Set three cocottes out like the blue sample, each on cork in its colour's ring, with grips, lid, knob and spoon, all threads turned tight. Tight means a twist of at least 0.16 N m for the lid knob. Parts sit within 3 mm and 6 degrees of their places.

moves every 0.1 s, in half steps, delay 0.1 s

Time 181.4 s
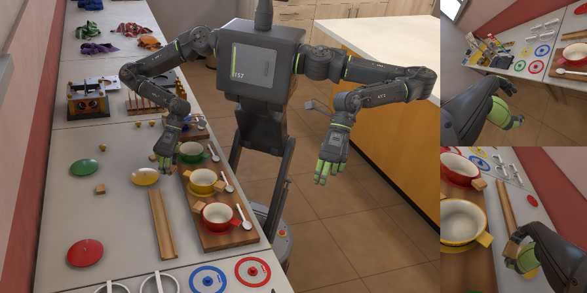C534 R464716533501600500456500410034t514522624i523571625m506571625r490543556l478542551e420665611 L581675478500600500541500591053t515487624i524419626m506420625r490460566l478461559e661624533

R514498504502506501500
R501498503
hold
hold
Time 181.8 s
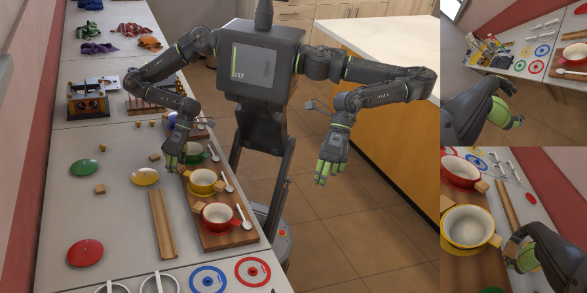C534 R469716534500600500451500413034t514522624i523571625m506571625r490543556l478542551e424669608 L581675478500600500541500591053t515487624i524419626m506420625r490460566l478461559e661624533

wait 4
R499500502
R497502501
hold
hold
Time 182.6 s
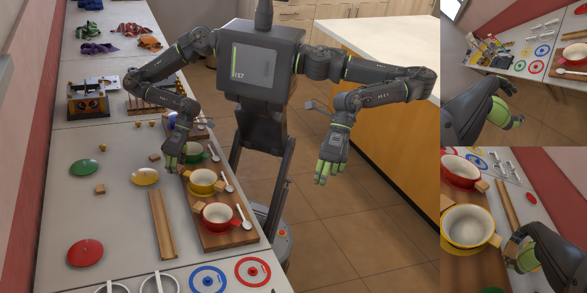C534 R469716534500600500451500413034t514522624i523571625m506571625r490543556l478542551e424669608 L581675478500600500541500591053t515487624i524419626m506420625r490460566l478461559e661624533

R501498503
R506502496500498500500
R512504488499498502500
R511502490499498502500
R506500496
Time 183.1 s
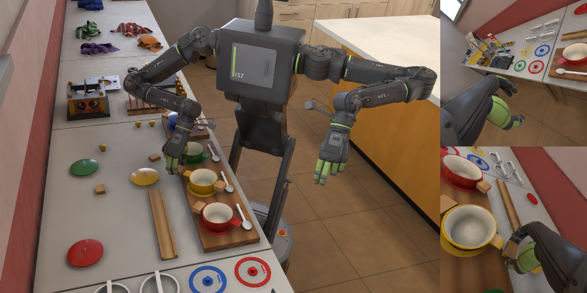C534 R470717532500600500452500412034t514522624i523571625m506571625r490543556l478542551e425671605 L581675478500600500541500591053t515487624i524419626m506420625r490460566l478461559e661624533

R505500498
R507498499
R508498497
R508498497
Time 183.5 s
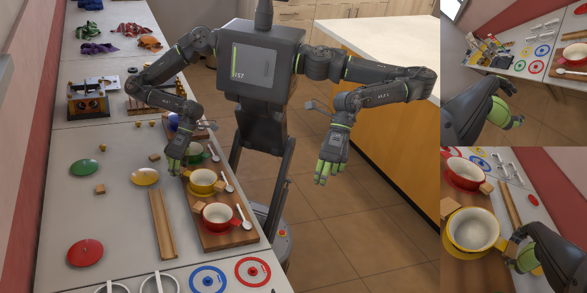C534 R472717531500600500452500412034t514522624i523571625m506571625r490543556l478542551e426672604 L581675478500600500541500591053t515487624i524419626m506420625r490460566l478461559e661624533

hold
Rt503516496i500493499m500492497
hold
hold
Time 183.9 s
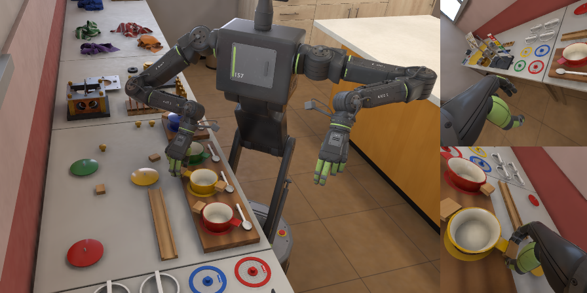C534 R472717531499600500452500412034t514522624i523571625m506571625r490543556l478542551e426673604 L581675478500600500541500591053t515487624i524419626m506420625r490460566l478461559e661624533

R495498507
R487498510
R487498510
hold
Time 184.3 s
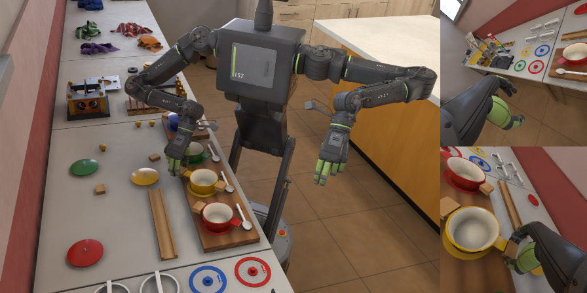C534 R471717532500600500452500412034t515522624i524572625m506571625r490543556l478542551e425672605 L581675478500600500541500591053t515487624i524419626m506420625r490460566l478461559e661624533

hold
hold
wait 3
R500498500499498497500
R500496500498496495500
